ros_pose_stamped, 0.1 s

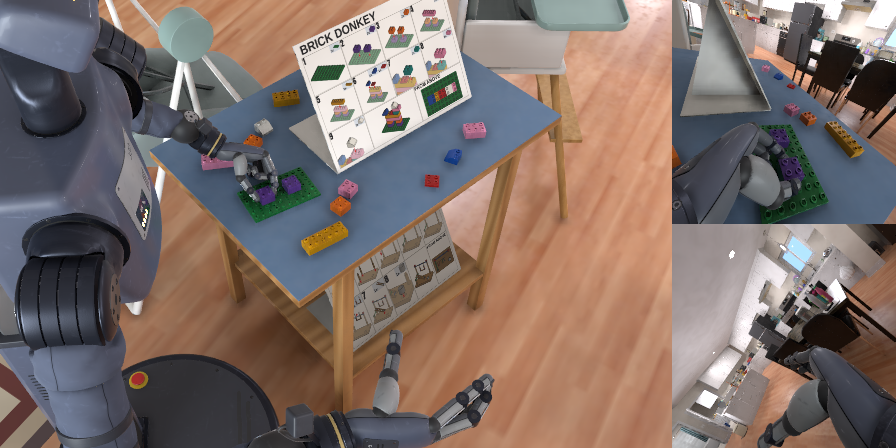R 492 -320 1155, 60 80 7, 80 -60 -5, 96, tips 15 -12 123, 21 106 124, 4 106 125, -13 107 122, -28 104 102. L 286 356 740, 30 -71 -64, -92 -40 1, 16, tips 19 -23 124, 16 -63 125, 7 -45 62, -10 -42 56, -22 -42 51. Base. Camera 330 -738 1936, 6 63 -77, 99 -11 -1
right_pose: {position: {x: 0.4922, y: -0.3201, z: 1.1547}, orientation: {x: -0.617, y: -0.290, z: -0.647, w: 0.341}}
right_gripper: {position: 0.0960}
right_thumb: {thumb_x: 0.0149, thumb_y: -0.0120, thumb_z: 0.1231}
right_index: {index_x: 0.0211, index_y: 0.1056, index_z: 0.1242}
right_middle: {middle_x: 0.0039, middle_y: 0.1063, middle_z: 0.1253}
right_ring: {ring_x: -0.0126, ring_y: 0.1067, ring_z: 0.1216}
right_little: {little_x: -0.0281, little_y: 0.1044, little_z: 0.1022}
left_pose: {position: {x: 0.2862, y: 0.3556, z: 0.7401}, orientation: {x: 0.758, y: -0.496, z: 0.351, w: 0.236}}
left_gripper: {position: 0.0156}
left_thumb: {thumb_x: 0.0185, thumb_y: -0.0234, thumb_z: 0.1244}
left_index: {index_x: 0.0158, index_y: -0.0629, index_z: 0.1254}
left_middle: {middle_x: 0.0066, middle_y: -0.0452, middle_z: 0.0625}
left_ring: {ring_x: -0.0103, ring_y: -0.0420, ring_z: 0.0562}
left_little: {little_x: -0.0218, little_y: -0.0418, little_z: 0.0514}
base: {forward: 0.0000, left: 0.0000, turn_left: 0.000}

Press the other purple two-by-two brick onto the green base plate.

right_pose: {position: {x: 0.4948, y: -0.3187, z: 1.1538}, orientation: {x: -0.618, y: -0.290, z: -0.646, w: 0.341}}
left_pose: {position: {x: 0.2854, y: 0.3538, z: 0.7220}, orientation: {x: 0.762, y: -0.494, z: 0.347, w: 0.235}}
left_gripper: {position: 0.0006}
left_thumb: {thumb_x: 0.0191, thumb_y: -0.0600, thumb_z: 0.1105}
left_index: {index_x: 0.0221, index_y: -0.0293, index_z: 0.1086}
left_ring: {ring_x: -0.0105, ring_y: -0.0422, ring_z: 0.0560}
left_little: {little_x: -0.0214, little_y: -0.0417, little_z: 0.0513}
base: {forward: 0.0001, left: 0.0000, turn_left: 0.000}
